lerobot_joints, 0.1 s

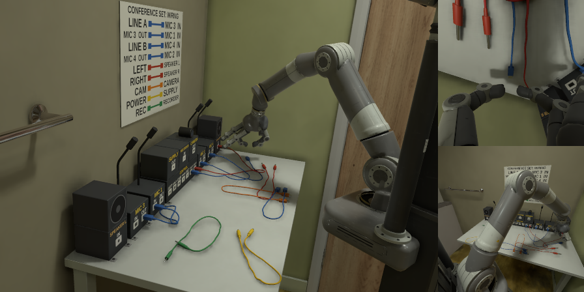R joints -9 32 -15 91 -11 46 -78, 735 -57 75, 31 -14 -94, 46 89 2, 20, tips 0 -23 158, 30 125 156, 0 21 160, -30 124 157. Torso joints 562. Camera -430 1059 574, 74 -60 -30, -61 -79 7
{"j1.pos": -9.2, "j2.pos": 31.9, "j3.pos": -15.1, "j4.pos": 90.6, "j5.pos": -10.9, "j6.pos": 46.3, "j7.pos": -77.9, "grip.pos": 13, "thumb_x.pos": 0.0, "thumb_y.pos": -23.1, "thumb_z.pos": 157.9, "index_x.pos": 30.3, "index_y.pos": 124.9, "index_z.pos": 156.4, "middle_x.pos": 0.0, "middle_y.pos": 20.7, "middle_z.pos": 160.3, "ring_x.pos": -30.3, "ring_y.pos": 124.3, "ring_z.pos": 157.0, "t1.pos": 562.5}

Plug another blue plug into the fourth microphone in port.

{"j1.pos": -9.2, "j2.pos": 32.1, "j3.pos": -15.0, "j4.pos": 90.9, "j5.pos": -10.8, "j6.pos": 45.7, "j7.pos": -77.6, "grip.pos": 13, "thumb_x.pos": 0.0, "thumb_y.pos": -23.1, "thumb_z.pos": 158.1, "index_x.pos": 30.3, "index_y.pos": 125.3, "index_z.pos": 156.3, "middle_x.pos": 0.0, "middle_y.pos": 20.8, "middle_z.pos": 160.3, "ring_x.pos": -30.3, "ring_y.pos": 124.4, "ring_z.pos": 156.9, "t1.pos": 562.4}
